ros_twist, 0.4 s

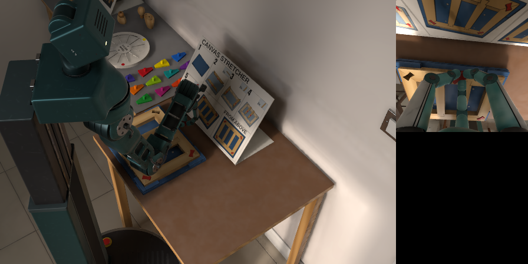R 295 352 80, 1 -1 -100, 11 -99 1, 9, tips 0 -12 152, 10 6 152, -13 7 152. Base. Camera 244 -859 1457, 5 64 -76, 100 -8 0

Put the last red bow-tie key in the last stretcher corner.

twist: {linear: {x: -0.163, y: 0.156, z: -0.029}, angular: {x: 0.01, y: 0.00, z: 0.23}}
gripper: {position: 0.000}
thumb: {thumb_x: 0.000, thumb_y: 0.001, thumb_z: -0.003}
index: {index_x: 0.001, index_y: 0.002, index_z: 0.002}
middle: {middle_x: 0.000, middle_y: -0.004, middle_z: -0.001}
cmd_vel: {linear: {x: 0.000, y: 0.000}, angular: {z: 0.000}}
